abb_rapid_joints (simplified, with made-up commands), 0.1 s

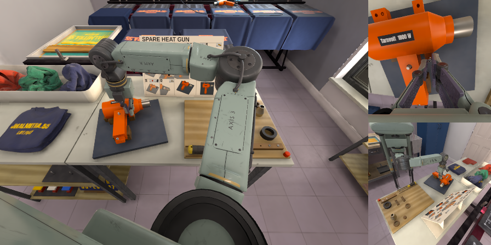R joints 3 108 -87 103 -77 84 75, 559 397 98, 7 8 -99, 43 -90 -4, 8. Torso joints 610. Base. Head 20 50. Camera 228 26 535, 60 22 -77, 34 -94 0
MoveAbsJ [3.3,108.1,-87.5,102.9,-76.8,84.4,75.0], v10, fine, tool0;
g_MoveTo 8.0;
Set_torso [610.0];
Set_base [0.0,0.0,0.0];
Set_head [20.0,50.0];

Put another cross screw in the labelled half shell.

MoveAbsJ [3.2,107.9,-87.7,103.2,-77.1,84.1,75.2], v20, fine, tool0;
g_MoveTo 7.4;
Set_base [-0.1,-0.1,0.0];
